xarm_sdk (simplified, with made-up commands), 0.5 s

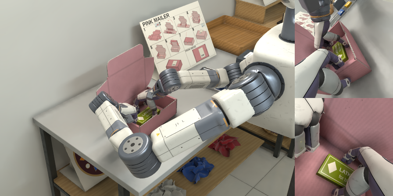R 551 40 21, 0 0 -100, 100 -5 0, 71, tips 15 4 124, 24 88 126, 6 92 125, -10 42 63, -22 40 57. L 538 169 39, 8 -15 -99, 3 99 -15, 5, tips 16 -35 123, 23 -55 123, 6 -55 123, -11 -45 58, -22 -42 51. Base. Camera -240 1121 967, 49 -68 -54, -81 -59 0
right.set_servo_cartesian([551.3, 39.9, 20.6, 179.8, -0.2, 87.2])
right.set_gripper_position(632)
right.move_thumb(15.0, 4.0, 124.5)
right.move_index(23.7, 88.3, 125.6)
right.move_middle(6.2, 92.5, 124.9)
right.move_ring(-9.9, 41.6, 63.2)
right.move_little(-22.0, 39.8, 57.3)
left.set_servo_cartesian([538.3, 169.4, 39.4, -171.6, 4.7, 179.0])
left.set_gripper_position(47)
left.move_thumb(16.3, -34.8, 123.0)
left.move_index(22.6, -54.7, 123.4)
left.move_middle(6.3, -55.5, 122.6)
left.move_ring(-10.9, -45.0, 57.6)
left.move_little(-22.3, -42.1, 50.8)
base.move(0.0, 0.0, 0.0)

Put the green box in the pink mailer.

right.set_servo_cartesian([552.8, 39.7, 63.9, 180.2, -0.2, 87.1])
right.set_gripper_position(578)
right.move_thumb(15.0, 6.7, 124.4)
right.move_index(23.7, 86.3, 125.6)
right.move_middle(6.2, 87.9, 125.8)
right.move_ring(-9.9, 40.2, 66.2)
right.move_little(-20.8, 39.5, 59.3)
left.set_servo_cartesian([537.3, 171.9, 27.0, -170.9, 3.2, 179.6])
left.set_gripper_position(0)
left.move_thumb(17.2, -52.0, 116.9)
left.move_index(22.2, -51.8, 122.3)
left.move_middle(6.0, -52.5, 121.4)
left.move_ring(-10.8, -43.9, 56.4)
left.move_little(-21.7, -41.5, 51.4)
